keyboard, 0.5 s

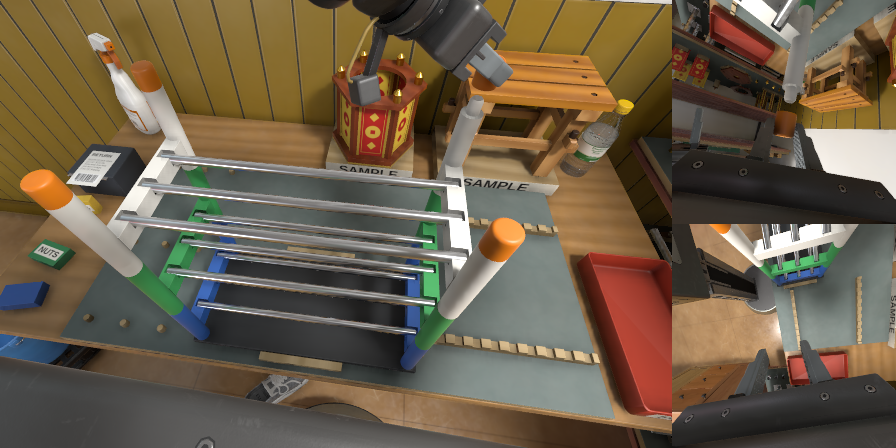R 337 197 191, -15 98 -11, 7 12 99, 44. L 167 187 349, 77 59 26, -31 0 95, 27. Base. Head 9 54. Camera 717, 0 81 58, 100 0 0

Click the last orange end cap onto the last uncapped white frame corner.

L> d1 f1 s1 x27
